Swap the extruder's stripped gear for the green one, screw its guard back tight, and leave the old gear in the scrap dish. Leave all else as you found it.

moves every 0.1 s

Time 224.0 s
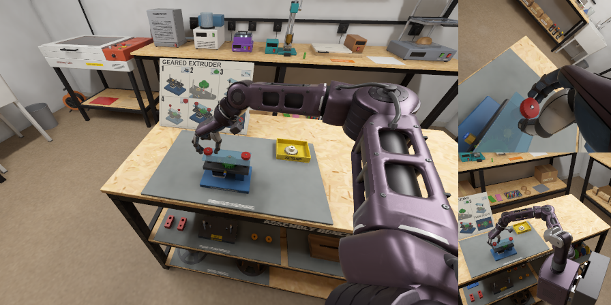C542 R486591353501600500400501504032t513517604i520561605m505561605r492534555l482533550e565540319 E476542

R498500499500449500500
R499500499500448500500
R499500499500458501500t500505500i500496500m500496500e464504510
R499499498500479500500
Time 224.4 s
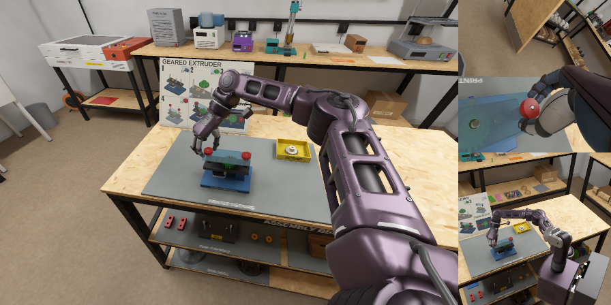C542 R485591353499600500419499442028t513519604i520560605m505560605r492534555l482533550e552546324 E476542

R500498498501494499500i500496500m500496500
Rt500499500i500496500m500496500
Rt501506499i500498500m500498500
R499500499500500500500t502517495i499493498m500493497r500500498l500500498
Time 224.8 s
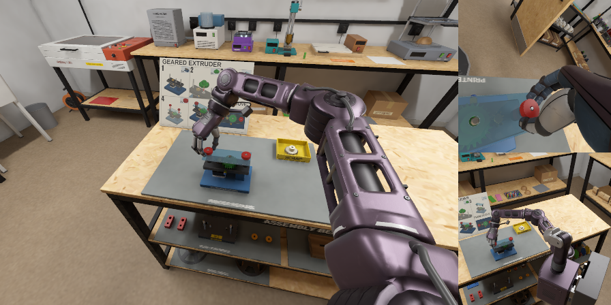C542 R485590353500600500420500440024t513520604i520557605m505557605r492534555l482533550e550546324 E476542

Rt503527490i499489496m499489495
Rt503527490i498488496m499488495r500500497l501500498
R499499499500509500500t502527490i498488496m499487495l501501498e508495498
R499499499500529499500r500500498
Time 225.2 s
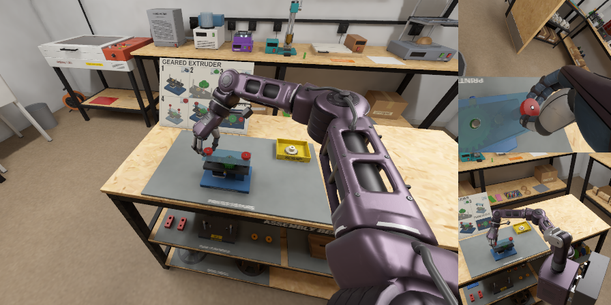C542 R485591353500600500414500449021t513523604i520556605m505556604r492534552l483533547e551545324 E476542

R499500499501544499500m500488495r500500498l500500498
R500500499501550500500r500500498l500500498e534482486
R500499499500548501500
R499499499500545501500r499500498l500500498
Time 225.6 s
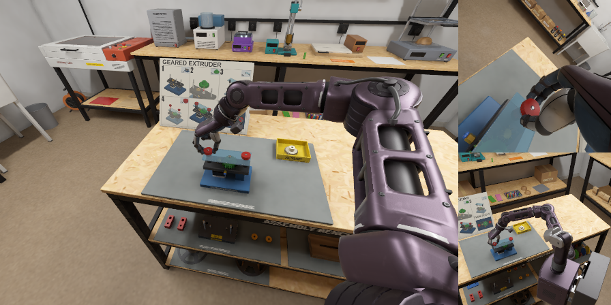C542 R485591353501600500402501519021t512523604i520556605m505556605r492534550l482533545e564538319 E476542

R499500500500542501500
R499500499500540500500e497477494
R499500499500540500500r500501499l500501499e495491499
R500499500500539500500
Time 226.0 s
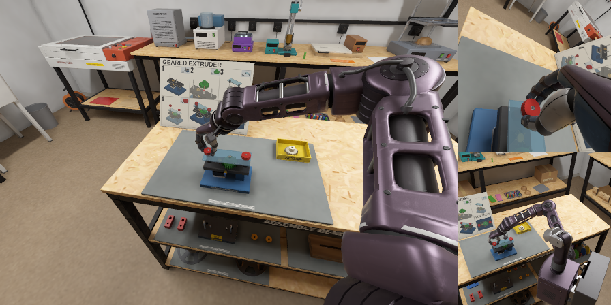C542 R485591353500600500430500571020t511523604i520556605m505557605r492534548l482534544e564529316 E476542

R500499500500538500500
R499500500500537500500
R500500500500536500500t504526490m499487495r500501499l500501499
R500499500500536500500
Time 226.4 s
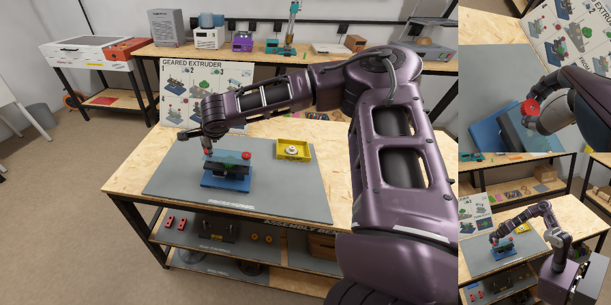C542 R485591353500600500477500597020t510523604i520556605m505557605r492535548l482535543e556527318 E476542

R500499500500536500500e469488502
R500499500500527500500
R501499499501513499500t507526490r500501500
R501499499500504500500
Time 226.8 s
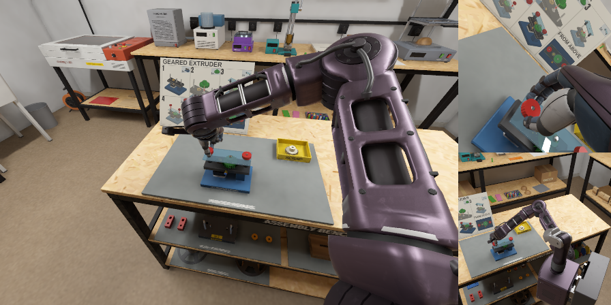C542 R485591353500600500508500600020t508523604i520555605m505557605r492536547l482535542e547524319 E476542

R501499499500501500500t510526490m500486494
hold
R501500499500505500500e494493498
R501500499499514500500e482486496
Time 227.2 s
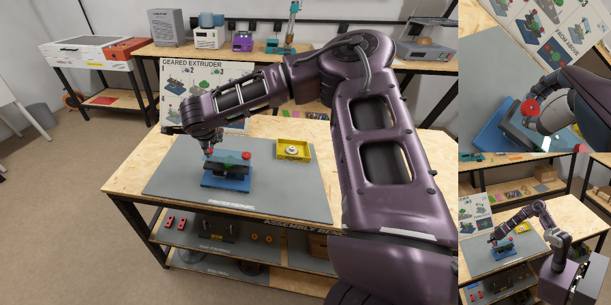C542 R485591353500600500514500599020t510523604i520555605m505556605r492536547l482535542e546523319 E476542

R500499499499516500500e480487496
R500499499500509500500
R501499499500503500500t510527489i498488496
hold
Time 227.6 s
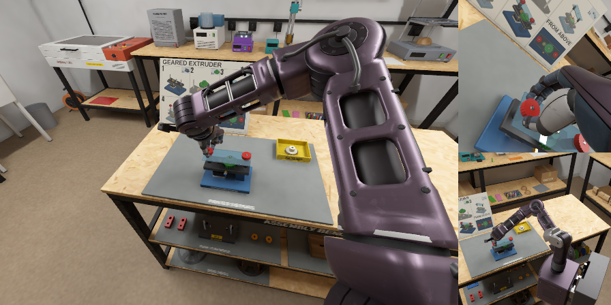C542 R485591353500600500526500597020t509523604i520555605m505556605r492536547l482535542e541519317 E476542

hold
Rt506514496i499494498m500493497
R500499499500500500500t499500500i499500500m500499500
Rt500498500i500502500m500502500
Rt500496500i500504500m500504500
Rt502489500i500511500m500511500r500500501l500500501
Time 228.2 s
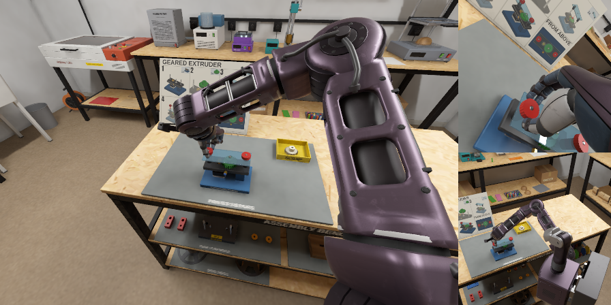C542 R486591353500600500526500597025t508520604i520557605m505558605r492536547l482535542e541519317 E476542

R499498499t503487500i500514501m500511501r500500503l500498504
R499493499t503491500i499509500r500499503l500499503
R499487498500498500500t502497500m500503500r500498506l501498505
R500480498500488500500i500499500l500500503
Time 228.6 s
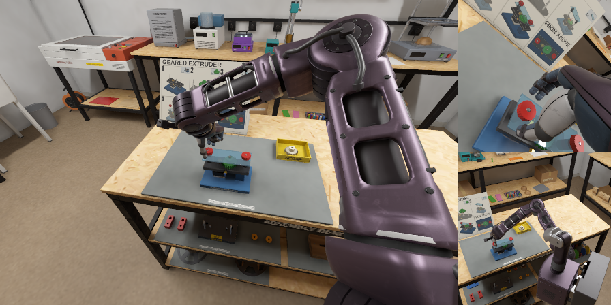C542 R485588353500600500525500597047t512509604i520569605m505569605r492535551l482534546e541518317 E476542

R501474497500477500500t501496500i500504500m500505499r500500503
R505471490500476500500t501494500i500507500m500507500r500500502l500500501e530489488
R509470482500481500500i500506500l501499502
R513470474500489500500
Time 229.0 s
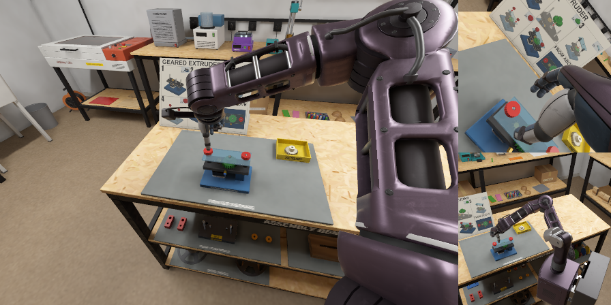C542 R488576350500600500493500600057t513505604i520575605m506575605r492534555l482533549e554514312 E476542

R516471469500495500500
R515474470
R513478474500499499500e518489484
R510482479e513487483
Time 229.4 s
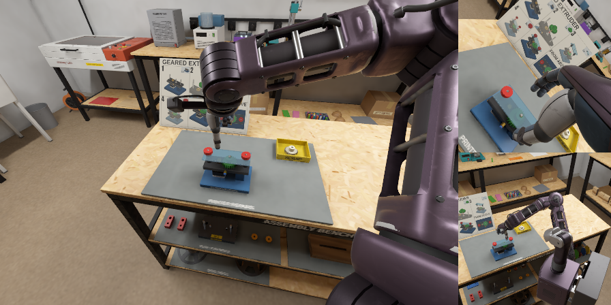C542 R494565338500600501488499599059t513504604i520575605m505575605r492534555l482533550e564509305 E476542

R507487485499499500500e509487484
R504493491e505492490
R501498497
R499500500
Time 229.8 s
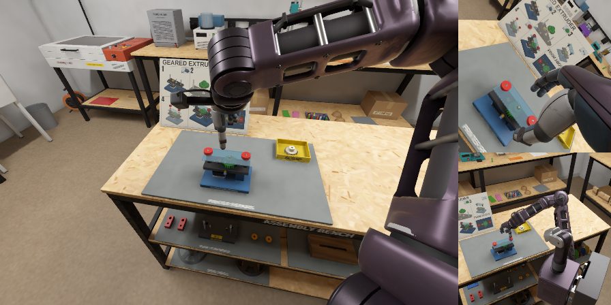C542 R497561334500600500487500599059t513504604i520575605m505575605r492534555l482533550e567506301 E476542

hold
hold
hold
hold
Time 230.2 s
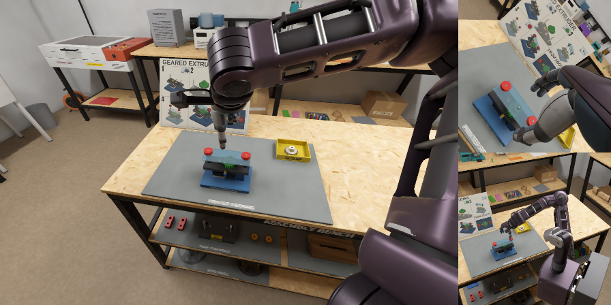C542 R497561334500600500487500599059t513504604i520575605m505575605r492534555l482533550e567506301 E476542

hold
hold
hold
hold
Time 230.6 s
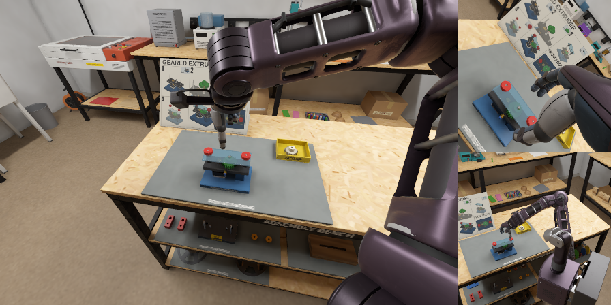C542 R497561334500600500487500599059t513504604i520575605m505575605r492534555l482533550e567506301 E476542

done
